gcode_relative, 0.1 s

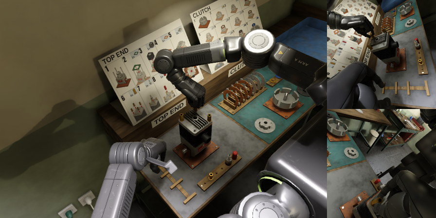R 462 -33 1082, 0 0 -100, -89 -46 0, 1, tips 15 36 124, 15 60 126, 6 44 74, -10 40 66, -21 39 59. L 339 238 1092, 0 0 -100, -50 87 0, 13, tips 15 -27 124, 15 -67 126, 7 -43 74, -10 -40 66, -21 -39 60. Base. Camera -42 435 1787, 58 -37 -72, -62 -78 -10

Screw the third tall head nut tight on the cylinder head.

T1 G91 G1 X-0.1 Y0.2 Z0.6 A-0.1 B0.1 C-6.4 S0.3
T1 M100 (thumb) 0.1 4.4 -1.7
T1 M100 (index) 1.1 -3.4 -2.1
T1 M100 (little) 1.0 0.0 -1.0
